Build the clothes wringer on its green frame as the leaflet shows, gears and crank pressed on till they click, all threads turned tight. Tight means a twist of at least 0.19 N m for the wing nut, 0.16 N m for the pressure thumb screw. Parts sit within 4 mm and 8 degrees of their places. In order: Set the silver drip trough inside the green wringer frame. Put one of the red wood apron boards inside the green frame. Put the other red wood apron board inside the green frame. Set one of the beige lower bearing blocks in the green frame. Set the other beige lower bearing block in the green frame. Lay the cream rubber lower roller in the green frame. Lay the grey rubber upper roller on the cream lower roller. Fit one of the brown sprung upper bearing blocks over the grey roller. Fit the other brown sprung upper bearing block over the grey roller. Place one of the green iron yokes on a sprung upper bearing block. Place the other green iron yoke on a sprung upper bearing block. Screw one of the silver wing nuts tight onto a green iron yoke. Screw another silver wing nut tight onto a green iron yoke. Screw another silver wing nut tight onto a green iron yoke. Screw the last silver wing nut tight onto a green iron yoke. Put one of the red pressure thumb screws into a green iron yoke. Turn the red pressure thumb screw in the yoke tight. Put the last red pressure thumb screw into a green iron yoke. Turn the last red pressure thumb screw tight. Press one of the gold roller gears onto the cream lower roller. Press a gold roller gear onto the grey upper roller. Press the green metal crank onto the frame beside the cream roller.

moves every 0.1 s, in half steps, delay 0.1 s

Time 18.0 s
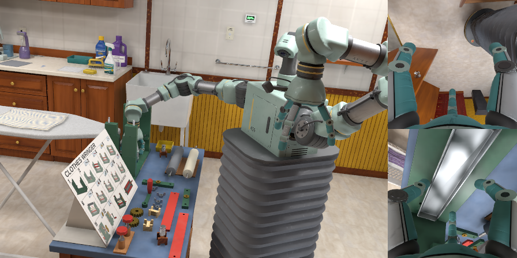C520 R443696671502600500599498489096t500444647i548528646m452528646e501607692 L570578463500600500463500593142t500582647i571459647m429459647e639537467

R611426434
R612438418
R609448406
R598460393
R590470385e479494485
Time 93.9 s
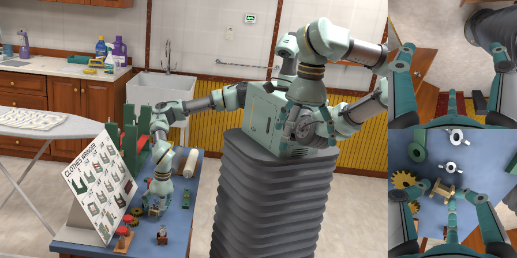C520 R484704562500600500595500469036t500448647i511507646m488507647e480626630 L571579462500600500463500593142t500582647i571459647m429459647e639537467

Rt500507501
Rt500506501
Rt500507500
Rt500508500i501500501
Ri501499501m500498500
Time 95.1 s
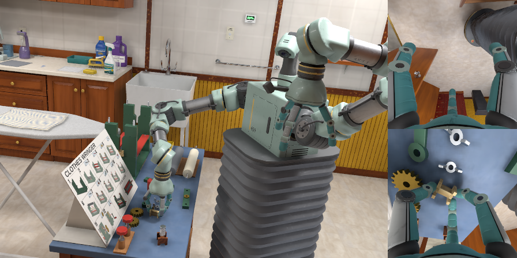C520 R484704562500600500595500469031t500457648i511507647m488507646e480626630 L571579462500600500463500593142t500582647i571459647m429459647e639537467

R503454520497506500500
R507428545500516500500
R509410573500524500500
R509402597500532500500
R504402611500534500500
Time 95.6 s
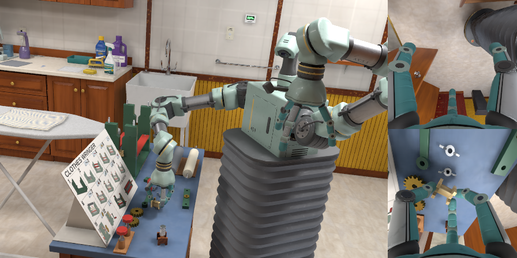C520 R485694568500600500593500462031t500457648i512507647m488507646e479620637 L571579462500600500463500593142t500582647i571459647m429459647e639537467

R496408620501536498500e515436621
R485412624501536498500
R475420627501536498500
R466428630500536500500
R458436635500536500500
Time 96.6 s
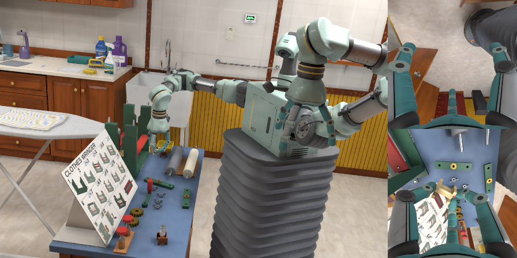C520 R474663622500600499561499421031t500457648i512506647m488507646e498600689 L571578462500600500463500593142t500582647i571459647m429459647e639537467

R446444638502536501500
R446444638500536500500
R447446639500536500500
R446446641502536501500
R446446641502536501500
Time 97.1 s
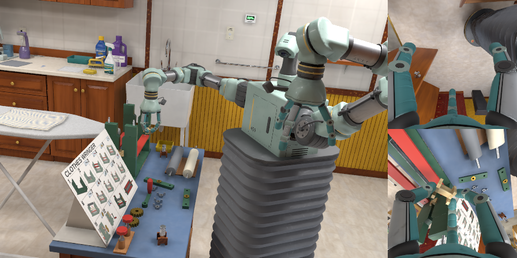C520 R462651652500600499537499407031t500457648i512506647m488507646e512596702 L571578462500600500463500593142t500582647i571459647m429459647e639537467

R446446638503536500500
R446446638503536500500
R447446637502536501500
R449446638502536501500e483474486
R449448633502534501500
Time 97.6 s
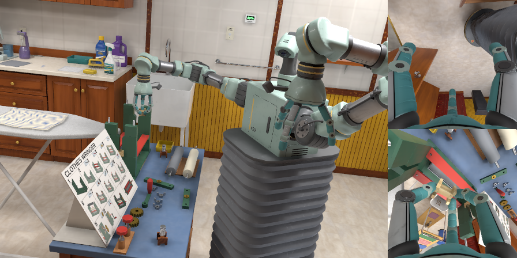C520 R450640682500600499511499401031t500457648i512506647m488507646e515594704 L570578463500600500463500593142t500582647i571459647m429459647e639537467

R456458616502530501500
R465474590503524500500
R478498558504516501500
R488516531
R496520512
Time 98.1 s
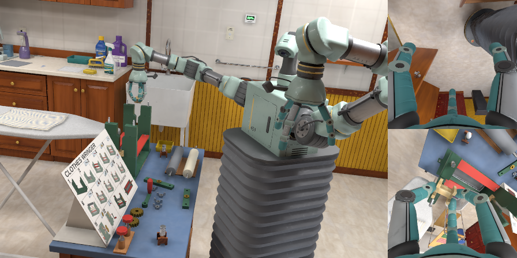C520 R441634705500600499490499400031t500457648i512506647m488507646e509589700 L570578463500600500463500593142t500582647i571459647m429459647e639537467

hold
hold
hold
hold
hold
R504496498
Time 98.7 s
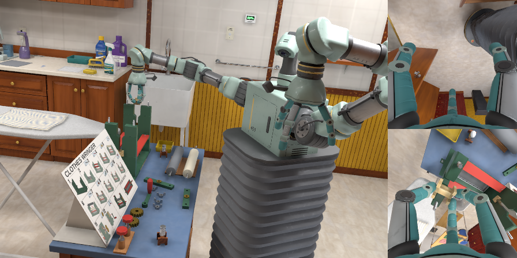C520 R440637707500600500489500401031t500457648i512506647m488507646e509590700 L570578463500600500463500593142t500582647i571459647m429459647e639537467

R505496496
R505496496
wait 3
R503524500502500497500
R503550500505500496500
R503574500505500496500
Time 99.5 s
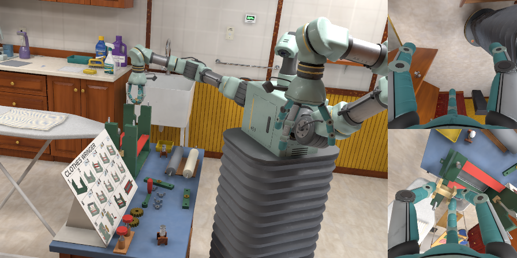C520 R440637706500600501489501401031t500457648i512506647m488507646e509590700 L570578463500600500463500593142t500582647i571459647m429459647e639537467

R503578500
R503570500
R504560501
R504546501
R505534503
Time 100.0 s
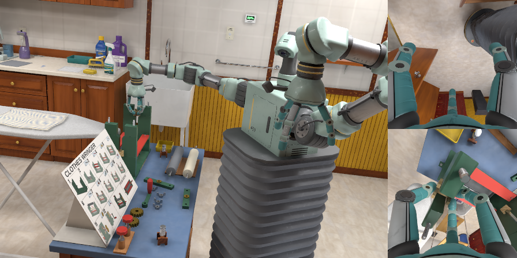C520 R440653707502600503489503401031t500457648i512506647m488507646e509596700 L570578463500600500463500593142t500582647i571459647m429459647e639537467

R503518502
R503508502
hold
hold
hold
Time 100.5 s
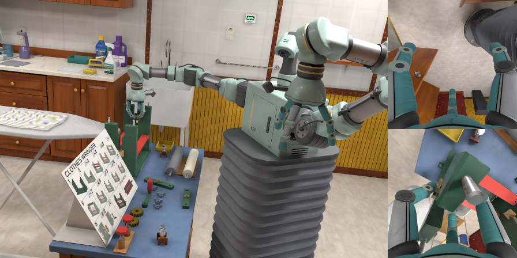C520 R440658707502600503490503401031t500457648i512507647m488507646e510598700 L570578462500600500463500593142t500582647i571459647m429459647e639537467

Rt500491500i500501500m500500501
Rm501500501
Rt500490500
Rt500490500i501498500m502498500
Rt500490499i501497500m502497499
Rt500490499i501495500m501496498
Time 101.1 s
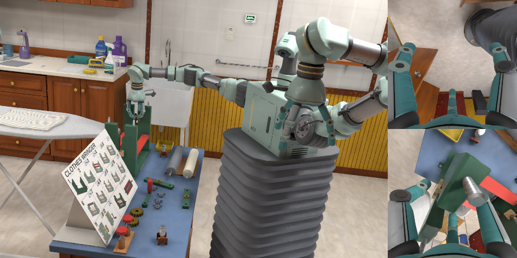C520 R440658707502600503489503401040t500444648i512508647m489508648e510598700 L570578463500600500463500593142t500582647i571459647m429459647e639537467

Rt500490498i501495499m499496498
Rt500490498m498496499
Rt500490498i500495499m498496499
Rt500491497i500496499
Rt500491497i500497499
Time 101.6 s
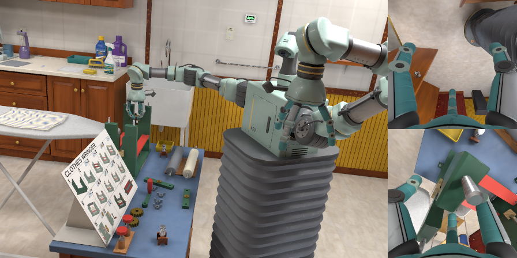C520 R440658707502600503490503401050t500428646i512506647m488506646e510598700 L570578462500600500463500593142t500582647i571459647m429459647e639537467

hold
hold
R504500498532500496500
R503504492562500493500
R501520488586498493500
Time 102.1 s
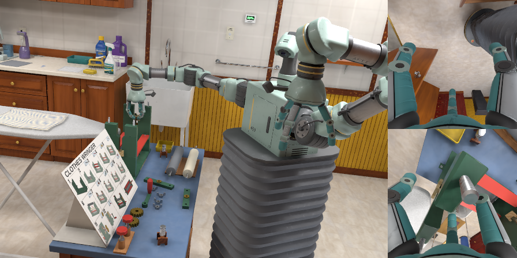C520 R440658707503599511490511401055t500420643i511506646m487506646e510598700 L571578463500600500463500593142t500582647i571459647m429459647e639537467

R499538487589500492500
R500548490586500493500e435508439
R500550493577500491500e430506426
R501550498562500495500t500491496i500502501m502501501e441510431
R503556502547500496500m504502500
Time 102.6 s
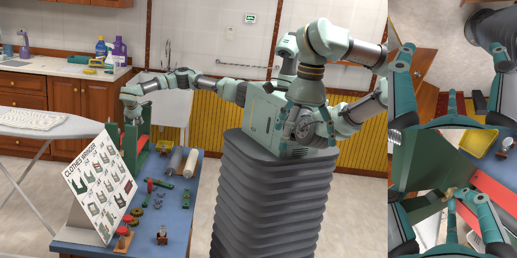C520 R440666705508575565493566425055t500420643i512505646m487506646e499599691 L570579462500600500463500593142t500582647i571459647m429459647e639537467

R507564505528500498500t500492497i499503501m505502500
R505564503518500498500i500501501e471534455
R504548501t500497499i501499501m500498501
R500528493t500497499i502497501m496497501
R499510487t500497499i502496500m494497501
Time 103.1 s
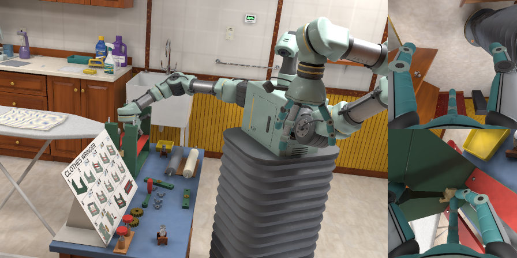C520 R440677705510562578494579438061t500409639i511508647m492508646e492604681 L571578463500600500463500593142t500582647i571459647m429459647e639537467

R500502483t500497499i503495499m494497500
R500498486t500497499i501499499m496500500
Rt500497499i499501500m500501500
Rt500497499i499503500m502502500
Rt500497499i499502500
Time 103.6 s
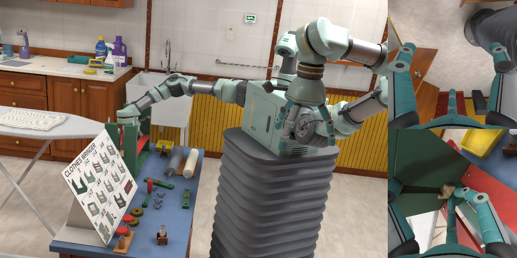C520 R440678703510562578494579438067t500403637i512506647m487506647e490605679 L570578462500600500463500593142t500582647i571459647m429459647e639537467

Rt500497499
Rt500497498
Rt500496498
hold
Rt500497499
Rt500497498
Rt500496497
Rt500496497
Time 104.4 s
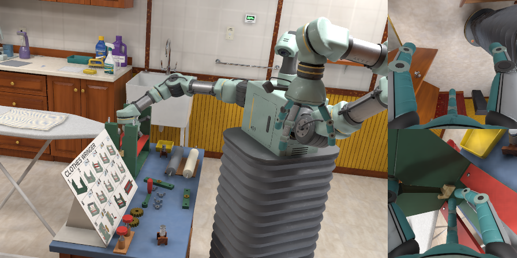C520 R440678703510562578494579438072t500396633i512507646m488507647e490605679 L570578462500600500463500593142t500582647i571459647m429459647e639537467

hold
Rt500498499
R502486494t500498499
R500464483496500499500t500498498
R498434464487500501500t500496497
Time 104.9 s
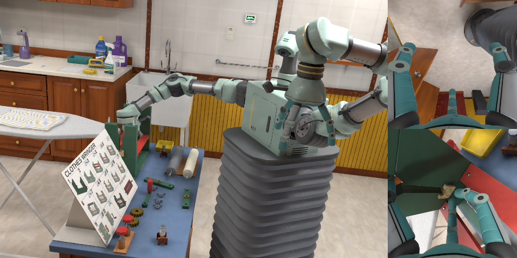C520 R440678702510562578494579438075t500391630i512507646m488507647e490605679 L570578463500600500463500593142t500582647i571459647m429459647e639537467

R496410440473500503500
R496404426455500505500
R495416420437500506500t500496496
R496434426423500509500t500495495
R496450433415500508500t500495495
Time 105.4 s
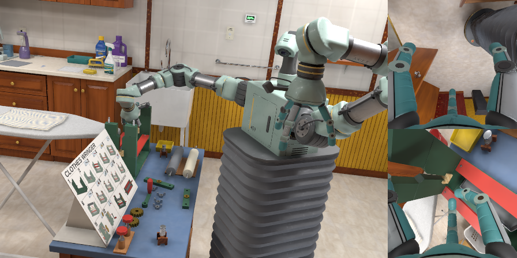C520 R438662688507582557492558419079t500385625i512507646m488507647e494594684 L571578462500600500463500593142t500582647i571459647m429459647e639537467

R509464443422494506500
R531480456438482500500t500499499
R568502470458464497500
R604524481473444493500
R634538488483430493500
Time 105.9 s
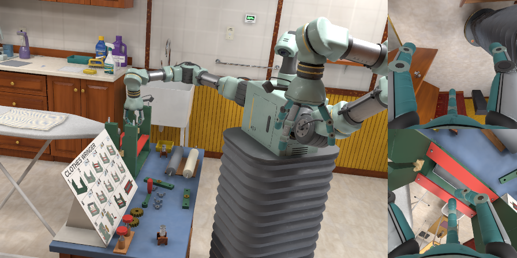C520 R444658677502599514503514401081t500382621i512507646m488507647e505594696 L570578463500600500463500593142t500582647i571459647m429459647e639537467

R649546491489422492500
R653546491490420493500
R653548491492418494500e605520555
R652548490492418494500e608520548
R651548492492418494500e610522542
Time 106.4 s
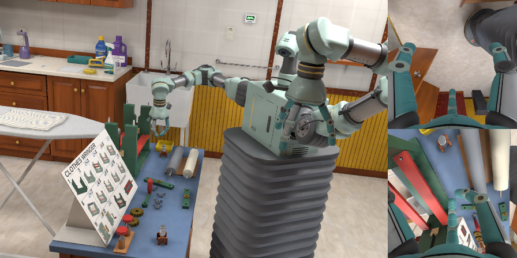C520 R475668674501600507558505419081t500382621i512507646m488507647e527598711 L571578463500600500463500593142t500582647i571459647m429459647e639537467

R650548496491420496500e614516537
R651548502491420496500
R646550506491422499500t500499499
R633546509493428500500
R606546509494442501500
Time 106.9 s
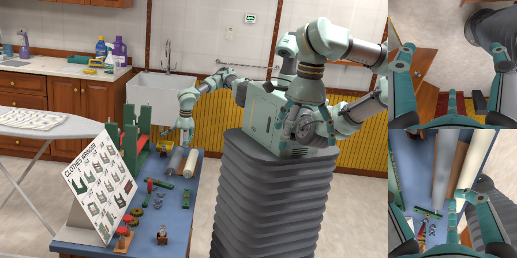C520 R506679674501600502594500465081t500381621i512507646m488507647e552600719 L571578463500600500463500593142t500582647i571459647m429459647e638537467

R569548507496464499500t500501501e549498503
R535542506498482499500t500501501
hold
R504510501500498500500t500499499
hold
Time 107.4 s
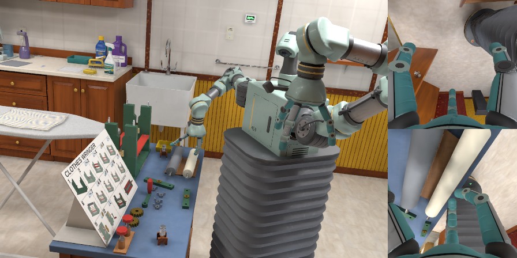C520 R518688675501600500599499487081t500382621i512507646m488507647e563599720 L570578462500600500463500593142t500582647i571459647m429459647e638537467

hold
Rt500500501
Rt500528521i530517500m470517500
Rt500561526
R502508501t500561519m476514499
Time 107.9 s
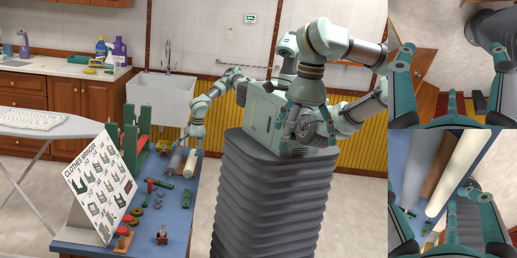C520 R518688675500600500599500487091t500398635i525514648m475514648e563600720 L571578462500600500463500593142t500582647i571459647m429459647e638537467

R502528501
R502550501t500516499
R502566501e447502494
R502566501t500503500e437496492
R502558501e435492491
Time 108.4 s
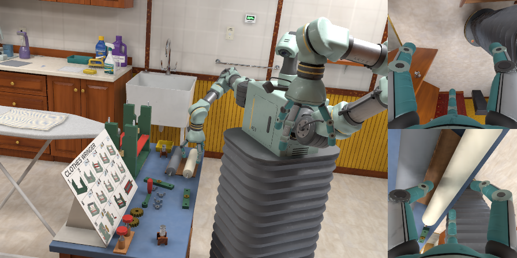C520 R518697675500600500599500487081t500451646i542524647m458524647e558601720 L571578462500600500463500593142t500582647i571459647m429459647e638537467

R503540500e451492492
R503520500
hold
hold
hold
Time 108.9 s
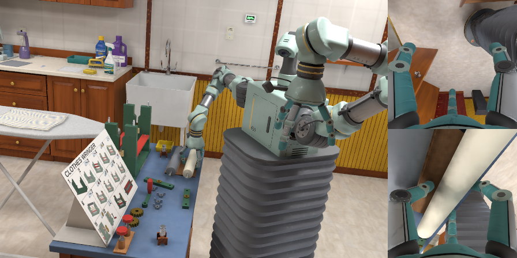C520 R518704675500600500599500487080t500452647i542524647m458524647e549599719 L570578463500600500463500593142t500582647i571459647m429459647e638537467

hold
Rt500508500i493496500m507496500
Rt500512500i489494500m510494500
Rt500512500i489494500m510494500
Rt500506500i489494500m511494500
Rt500504499i497498499m503498499
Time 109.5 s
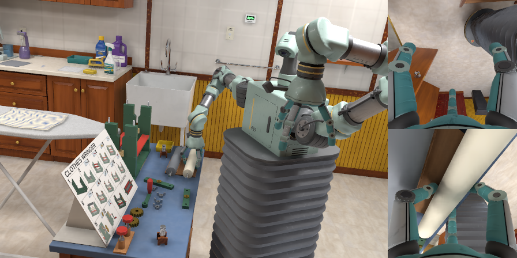C520 R518704675500600500599500487062t500461647i533519647m466520647e549599719 L570578462500600500463500593142t500582647i571459647m429459647e638537467

Rt500511497i490493496m510494496
Rt500518495i483489493m518489493
Rt500520494i480488492m520488492
R500484500t500522493i481487492m518487492
R498462499
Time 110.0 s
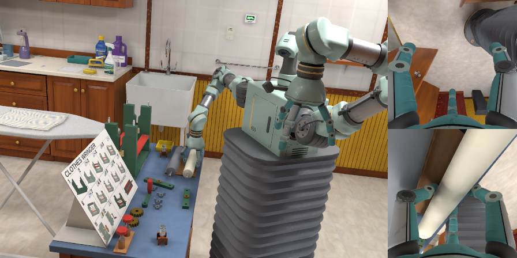C520 R518704675500600500599500487049t500462647i524517645m476518645e549599719 L570578463500600500463500593142t500582647i571459647m429459647e638537467

R485436497
R466412496
R442388495
R424372493500498500500
R413364492e485498497
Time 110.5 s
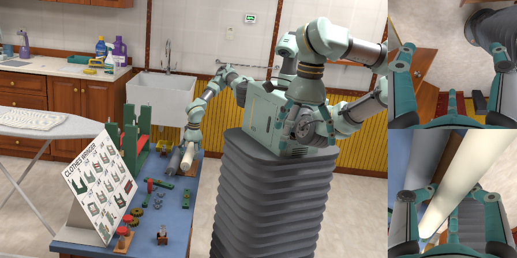C520 R513692675501600500599499486047t500463647i522518644m477518644e553597720 L571578463500600500463500593142t500582647i571459647m429459647e638537467

R405364491
R404364493500498503500
R403364495
R403366495
R400368495
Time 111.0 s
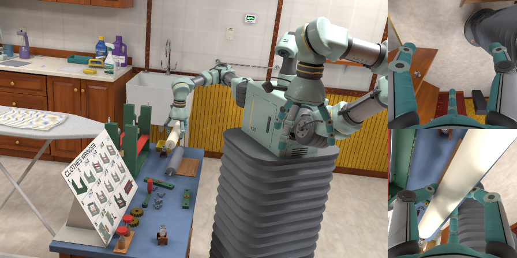C520 R493664674501600500599500488047t500463647i521518644m478518644e547596718 L570578463500600500463500593142t500582647i571459647m429459647e638537467

R398372498
R396374502499498502500
R393382502
R393396502
R391426501
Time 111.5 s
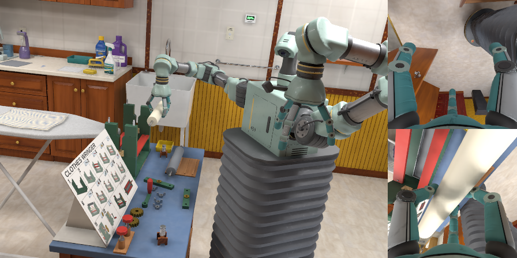C520 R470638675500600500599500489046t500463647i521518644m478518644e528595712 L570578463500600500463500593142t500582647i571459647m429459647e639537467

R387464500e408492439
R390504500e416494438
R398538498502498501500
R422558499
R451560500
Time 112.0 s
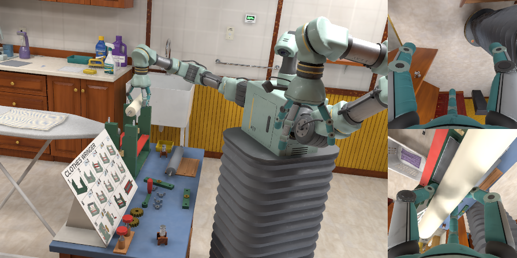C520 R446633675501600499599499489046t500463647i521518644m478518644e509595700 L570578463500600500463500593142t500582647i571459647m429459647e639537467

R480546500
hold
hold
hold
hold
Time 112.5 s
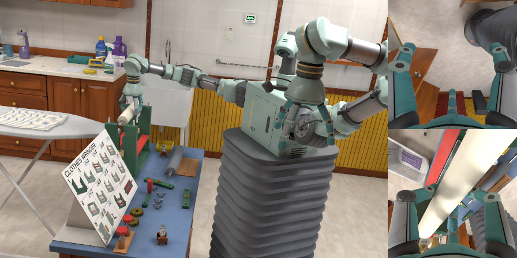C520 R439643675501600500599499490046t500462647i521518644m478518644e505598696 L570578463500600500463500593142t500582647i571459647m429459647e639537467

hold
hold
hold
R504492498
hold
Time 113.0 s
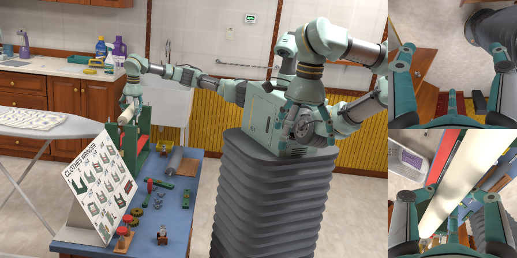C520 R439643675500600500599500490046t500462647i521518644m478518644e505598696 L570578463500600500463500593142t500582647i571459647m429459647e639537467

hold
R504516498
R504540498
R506568502502500501500
R505576503504500501500
R505574503
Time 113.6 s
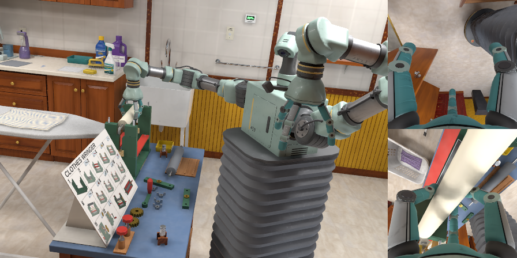C520 R439649675500600500599500490046t500463647i521518644m478518644e506601697 L570578463500600500463500593142t500582647i571459647m429459647e639537467

R503566502504500501500
R504562501
R504558498
R503544492
R502528487
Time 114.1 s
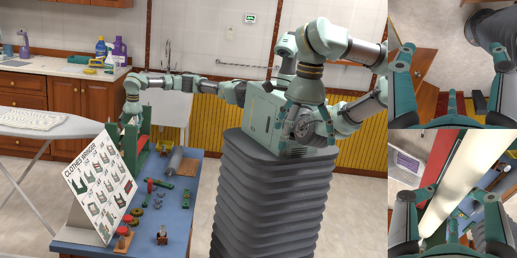C520 R440666676501600503599499490046t500463647i521518644m478518644e506607697 L570578463500600500463500593142t500582647i571459647m429459647e639537467

R503518490496500502500
R503518495492500501500
R504520501
R505522503
R504514501
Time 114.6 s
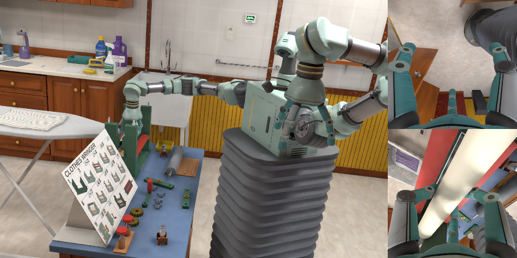C520 R439673674501600499599499490046t500463647i520518644m478518644e506610696 L570578463500600500463500593142t500582647i571459647m429459647e639537467

R503504500499500502500
hold
hold
hold
R504498498t500518494i490490495m510490495
Rt500507498i502497500m499497500
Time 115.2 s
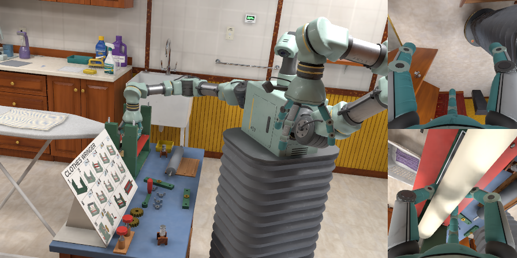C520 R439676675500600499599500490046t500463647i520518644m478518644e507610697 L570578463500600500463500593142t500582647i571459647m429459647e639537467

Rt500493500i516505502m485505502
Rt500489500i521508502m480508502
R503496500t500488500i521508502m479508502
Rt500493500i511504501m489503501
Rt500498500i504500500m496500500
